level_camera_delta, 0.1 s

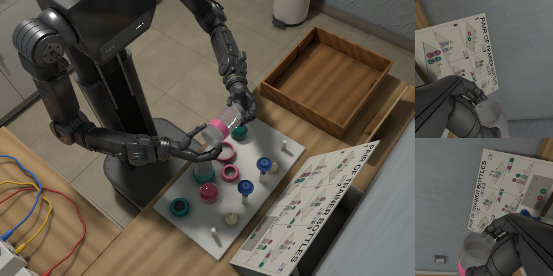R -44 818 505, 79 -40 47, 60 38 -70, 51, tips 13 9 105, 17 73 105, 3 72 105, -10 66 102, -23 68 92. L 30 818 586, -40 -42 -82, -74 -37 56, 43, tips 13 -12 104, 17 -69 105, 3 -67 105, -10 -64 102, -24 -74 92. Base. Camera 1074, -5 85 52, 100 6 0

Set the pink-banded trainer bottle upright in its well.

R500500500500500500485t500521497i500488500m500492499r500500500l500500500 L500500500500500500481t502473493i500516498m500508498r500502500l500501500 B500500500
